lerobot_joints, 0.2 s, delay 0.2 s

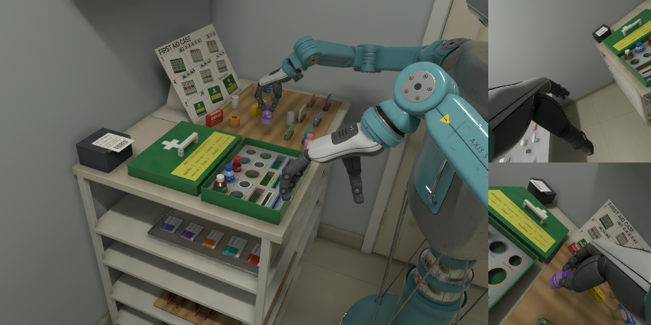R joints 67 54 -54 106 44 -85 58, 563 -316 142, -1 0 -100, 96 -29 -1, 13, tips 15 34 125, 22 61 125, 3 62 124. L joints 88 75 -51 127 77 -91 48, 441 321 293, 0 0 -100, -100 0 0, 96, tips 15 12 123, 21 -106 124, 4 -106 125. Torso joints 295. Base. Camera 526 837 680, 8 -83 -55, -99 -12 4
{"right_j1.pos": 67.1, "right_j2.pos": 54.0, "right_j3.pos": -54.3, "right_j4.pos": 105.6, "right_j5.pos": 44.1, "right_j6.pos": -85.0, "right_j7.pos": 58.4, "right_grip.pos": 13, "right_thumb_x.pos": 14.5, "right_thumb_y.pos": 34.0, "right_thumb_z.pos": 125.2, "right_index_x.pos": 21.9, "right_index_y.pos": 61.3, "right_index_z.pos": 125.2, "right_middle_x.pos": 3.3, "right_middle_y.pos": 62.2, "right_middle_z.pos": 124.4, "left_j1.pos": 88.1, "left_j2.pos": 74.5, "left_j3.pos": -51.2, "left_j4.pos": 127.2, "left_j5.pos": 76.9, "left_j6.pos": -91.4, "left_j7.pos": 48.4, "left_grip.pos": 100, "left_thumb_x.pos": 15.2, "left_thumb_y.pos": 12.0, "left_thumb_z.pos": 123.1, "left_index_x.pos": 21.2, "left_index_y.pos": -105.7, "left_index_z.pos": 124.2, "left_middle_x.pos": 4.1, "left_middle_y.pos": -106.2, "left_middle_z.pos": 125.3, "t1.pos": 294.9, "forward.pos": 0.0, "left.pos": 0.0, "turn_left.pos": 0.0}

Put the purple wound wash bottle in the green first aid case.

{"right_j1.pos": 72.8, "right_j2.pos": 36.3, "right_j3.pos": -60.7, "right_j4.pos": 96.7, "right_j5.pos": 36.9, "right_j6.pos": -90.5, "right_j7.pos": 64.4, "right_grip.pos": 0, "right_thumb_x.pos": 14.3, "right_thumb_y.pos": 45.5, "right_thumb_z.pos": 122.1, "right_index_x.pos": 21.7, "right_index_y.pos": 56.7, "right_index_z.pos": 123.6, "right_middle_x.pos": 4.2, "right_middle_y.pos": 57.2, "right_middle_z.pos": 122.5, "left_j1.pos": 88.2, "left_j2.pos": 74.6, "left_j3.pos": -51.1, "left_j4.pos": 127.1, "left_j5.pos": 77.1, "left_j6.pos": -91.5, "left_j7.pos": 48.4, "left_grip.pos": 100, "left_thumb_x.pos": 15.2, "left_thumb_y.pos": 12.0, "left_thumb_z.pos": 123.1, "left_index_x.pos": 21.2, "left_index_y.pos": -105.7, "left_index_z.pos": 124.2, "left_middle_x.pos": 4.1, "left_middle_y.pos": -106.2, "left_middle_z.pos": 125.3, "t1.pos": 294.1, "forward.pos": 0.1, "left.pos": -0.1, "turn_left.pos": 0.0}
